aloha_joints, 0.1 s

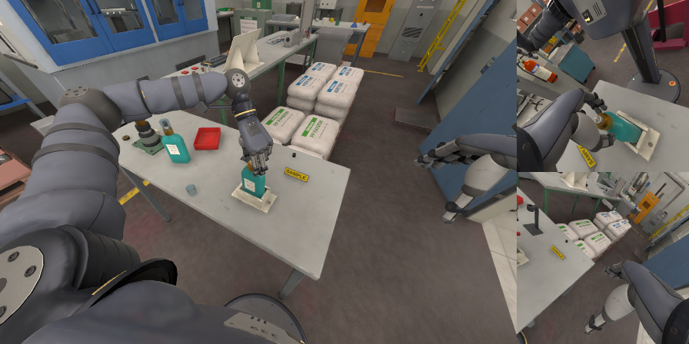R joints 86 56 -48 134 -99 99 -116, 416 -177 1156, 3 9 -100, 98 17 5, 96, tips 15 -12 123, 21 106 124, 4 106 125, -13 107 122, -28 104 102. L joints 98 52 -96 97 132 -85 -84, 447 193 1026, 1 0 -100, 60 80 0, 46, tips 16 -16 124, 23 -78 126, 6 -77 125, -10 -41 63, -22 -40 57. Torso joints 687. Camera 122 32 1397, 61 27 -74, 40 -92 0
[1.718, 0.909, -1.669, 1.697, 2.299, -1.486, -1.461, 0.48, 0.016, -0.016, 0.124, 0.023, -0.078, 0.126, 0.006, -0.077, 0.125, -0.010, -0.041, 0.063, -0.022, -0.040, 0.057, 1.509, 0.985, -0.835, 2.345, -1.730, 1.731, -2.032, 1.00, 0.015, -0.012, 0.123, 0.021, 0.106, 0.124, 0.004, 0.106, 0.125, -0.013, 0.107, 0.122, -0.028, 0.104, 0.102, 0.687]

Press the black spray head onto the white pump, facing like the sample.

[1.718, 0.909, -1.669, 1.697, 2.299, -1.485, -1.461, 0.48, 0.016, -0.016, 0.124, 0.024, -0.078, 0.126, 0.006, -0.077, 0.125, -0.010, -0.041, 0.065, -0.021, -0.040, 0.059, 1.509, 0.985, -0.835, 2.346, -1.730, 1.731, -2.032, 1.00, 0.015, -0.012, 0.123, 0.021, 0.106, 0.124, 0.004, 0.106, 0.125, -0.013, 0.107, 0.122, -0.028, 0.104, 0.102, 0.687]
